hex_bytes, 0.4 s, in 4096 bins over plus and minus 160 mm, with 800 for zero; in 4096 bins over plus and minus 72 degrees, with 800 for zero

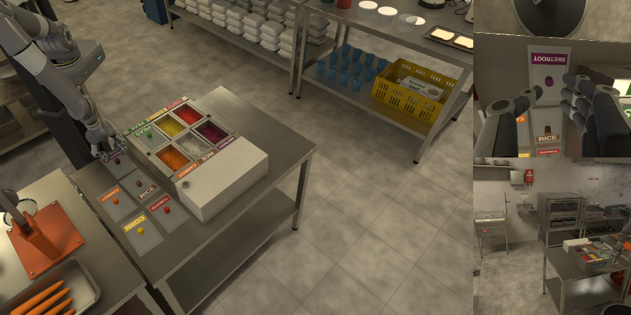R -614 1041 976, 7 99 7, 73 -10 68, 34, tips 0 -30 176, 30 27 178, 0 27 178, -30 27 178. Base. Camera 1929, -4 75 66, 100 5 0

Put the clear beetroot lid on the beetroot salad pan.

8077E688E7FD7F87FDC72800800800800800800800800800800800800800800800
